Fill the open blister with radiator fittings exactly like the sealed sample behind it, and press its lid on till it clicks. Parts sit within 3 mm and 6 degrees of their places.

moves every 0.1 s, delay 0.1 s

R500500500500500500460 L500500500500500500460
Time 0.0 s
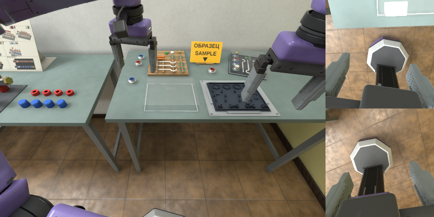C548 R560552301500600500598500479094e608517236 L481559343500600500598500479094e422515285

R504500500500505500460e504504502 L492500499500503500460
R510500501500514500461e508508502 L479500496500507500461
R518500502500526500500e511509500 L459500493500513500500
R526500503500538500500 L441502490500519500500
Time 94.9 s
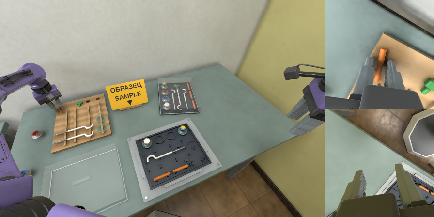C548 R596581306500600500460500408050e627538229 L364638369500600500576500565021e392559294

hold
L500500500500500499478
hold
hold
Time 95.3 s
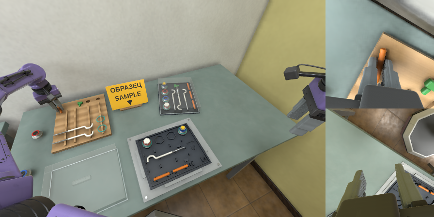C548 R596581306500600500460500408050e627538229 L364638369500600500576500565009e392559294

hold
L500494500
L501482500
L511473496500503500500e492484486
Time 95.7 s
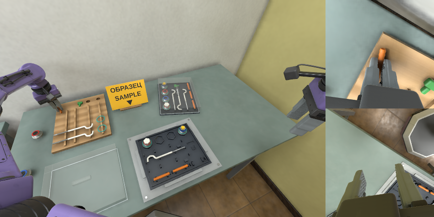C548 R596581306500600500460500408050e627538229 L364638369500600500576500565008e392559294

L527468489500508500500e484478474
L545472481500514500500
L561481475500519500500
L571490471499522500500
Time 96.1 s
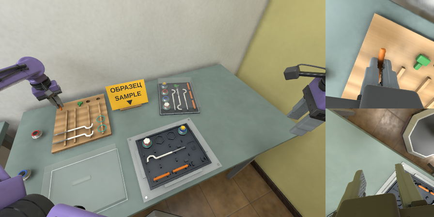C548 R596581306500600500460500408050e627538230 L372629366500600501582499558009e388553287

L577496469499524500500e485493473
L579499468499525500500
L580500467499525500500
L580500467499525499500e498493492
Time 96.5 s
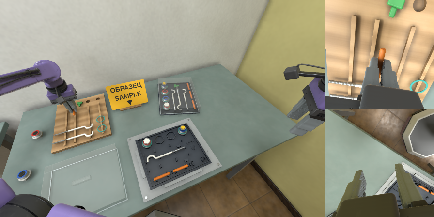C548 R596581306500600500460500408050e627538230 L396627357499600501594500535008e382550278

L580500466499525499500e503491499
L580500467500525499500e507489504
L579500467500525500500e512486510
L579500467500525500500e517483515
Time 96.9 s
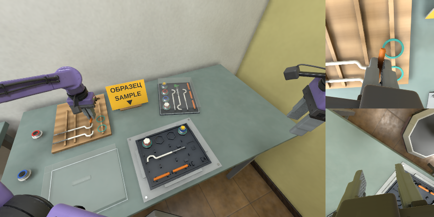C548 R596581306500600500460500408050e627538230 L424627346499600501600501505008e384545277

L579500467499525499500e523480520
L580501467499525499500e529479524
L580501467499525499500e535479527
L580501466499525499500e540480529
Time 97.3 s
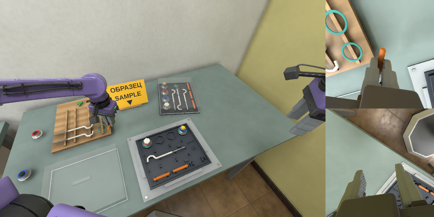C548 R596581306500600500460500408050e627538230 L446627338499600501598501481008e390540282

L580501466499525499500e545481530
L580501466499525499500e550484531
L580501466499525499500e555487530
L581501467499525499500e559490528
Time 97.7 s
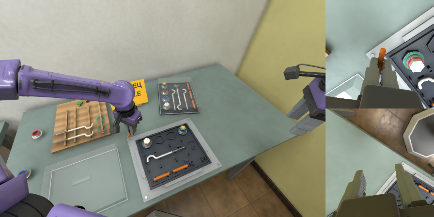C548 R596581306500600500460500408050e627538230 L471627328499600501590501455008e404534292

L581501467499525499500e563493526
L581501466499525499500e565497523
L581501466500526499500e567500519
L581501466499526499500e568504515
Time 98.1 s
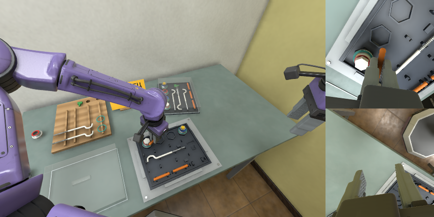C548 R596581306500600500460500408050e627538230 L496627318499600500574501433008e423530300

L581501466499525498500e569508511
L579503467499524498500e568512508
L576507468499523499500e566517505
L564512472500520499500e558519503
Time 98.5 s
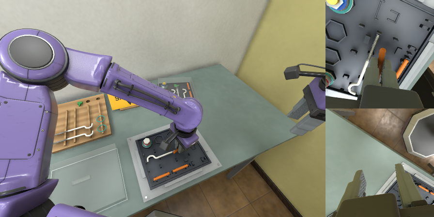C548 R596581306500600500460500408050e627538230 L521627308499600500553501415008e445532305

L546517479500515499500
L528516487
L513512493
L505506497499502499500
